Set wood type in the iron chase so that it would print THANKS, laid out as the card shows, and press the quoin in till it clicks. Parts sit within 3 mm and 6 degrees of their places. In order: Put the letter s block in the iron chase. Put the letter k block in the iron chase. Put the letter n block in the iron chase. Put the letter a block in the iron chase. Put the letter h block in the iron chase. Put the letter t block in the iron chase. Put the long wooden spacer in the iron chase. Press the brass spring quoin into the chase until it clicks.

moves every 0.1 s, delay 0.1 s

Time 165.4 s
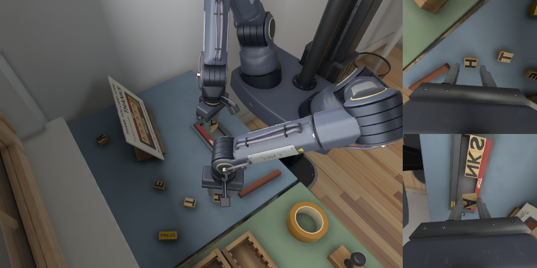C554 R508698396500600500431500427033e508574441 L512704334500600500400500510048e577601328

R515511489499516500500
R507511495500507500500
R502505499500502500500
hold
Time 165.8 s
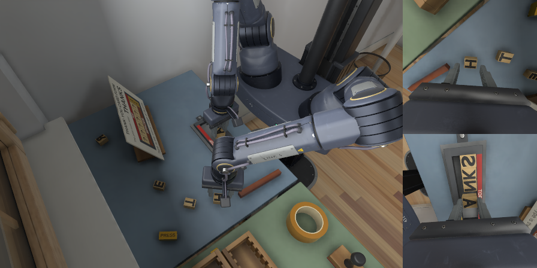C554 R513701391500600500418500443033e513576432 L512704334500600500400500510048e577601328

hold
hold
R501500501
hold
L500500502
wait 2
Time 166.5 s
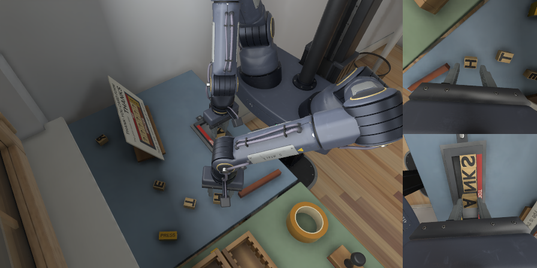C554 R513702391500600500418500443033e513576432 L512704335500600500400500510048e577601328

hold
R500499501 L500503500
R499500502 L500507500500501499500
R499505502 L500511500
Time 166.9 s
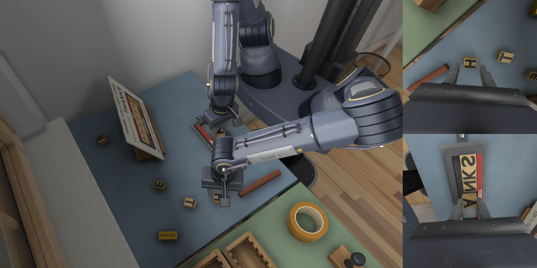C554 R513702391500600500418500443033e513576432 L512705335500600500400500510048e577602328

R500511501 L500512500
R500514500 L500511500
R500515498499500500500 L500508500
R500512498 L501505501
